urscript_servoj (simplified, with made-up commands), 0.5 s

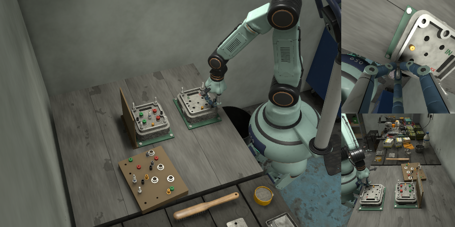R joints 40 -1 144 12 31 43, 191 -171 95, 0 1 -100, -5 -100 -1, 8, tips 0 -12 146, 11 6 146, -11 6 147. Torso joints 238. Base. Camera 791 885 1287, -24 -64 -73, -94 34 1
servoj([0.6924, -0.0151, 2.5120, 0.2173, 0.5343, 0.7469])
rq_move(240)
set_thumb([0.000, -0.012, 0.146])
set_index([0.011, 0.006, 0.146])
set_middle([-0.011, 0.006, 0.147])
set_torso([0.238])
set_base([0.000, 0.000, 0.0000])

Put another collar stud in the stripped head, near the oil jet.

servoj([0.6913, -0.0128, 2.5092, 0.2179, 0.5357, 1.7953])
rq_move(255)
set_thumb([0.000, 0.000, 0.139])
set_index([-0.004, -0.003, 0.137])
set_middle([0.006, -0.004, 0.136])
set_base([0.000, 0.000, 0.0001])
